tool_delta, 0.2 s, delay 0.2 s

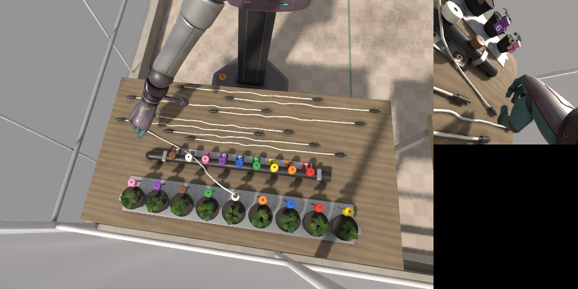R -329 845 355, -41 91 8, -34 -6 -94, 10, tips 17 29 107, 17 65 108, 6 43 74, -10 41 66, -22 39 60. Base. Camera 909, -7 95 32, 100 7 0

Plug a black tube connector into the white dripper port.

R475490536512505509501t500500500i500500500m500500500r500500500l500500500
